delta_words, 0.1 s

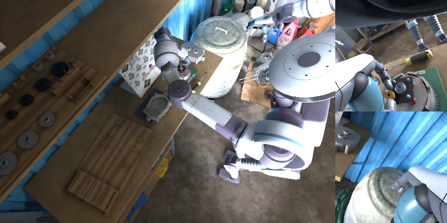R 560 1033 1072, 1 100 0, -68 0 73, 119, tips 21 -14 152, 30 130 154, 6 130 155. L 36 1094 893, 1 100 0, -98 1 21, 9, tips 24 -37 133, 30 -79 135, 8 -54 85. Base. Camera 1185, -5 90 43, 100 5 0

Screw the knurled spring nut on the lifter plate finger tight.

R right 0t500500500 L left 1 up 6 ccw 10 close 1t500499500i497500500m500500507 B500500500
